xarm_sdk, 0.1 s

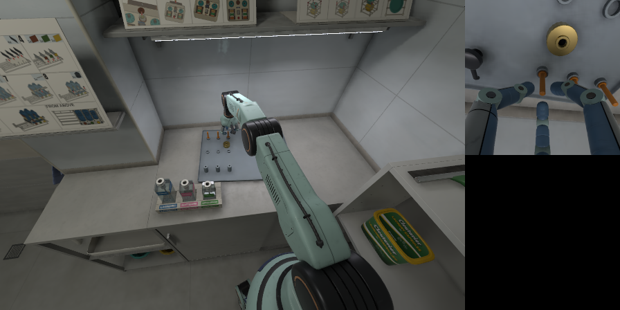R 764 -76 885, 26 -2 -96, 57 81 13, 26, tips 0 -21 146, 18 11 147, -18 11 147. Base. Camera 41 181 1561, 61 -24 -76, -37 -93 0
arm.set_servo_cartesian([764.3, -75.7, 885.4, 172.1, 13.2, 143.3])
arm.set_gripper_position(157)
arm.move_thumb(0.0, -21.4, 146.3)
arm.move_index(18.0, 10.9, 146.6)
arm.move_middle(-18.1, 10.6, 146.5)
base.move(0.0, 0.0, 0.0)

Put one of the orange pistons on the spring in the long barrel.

arm.set_servo_cartesian([764.3, -75.7, 865.4, 172.2, 13.3, 143.2])
arm.move_thumb(0.0, -21.5, 146.3)
arm.move_index(18.0, 11.0, 146.6)
arm.move_middle(-18.1, 10.7, 146.5)
base.move(-0.1, 0.2, 0.0)
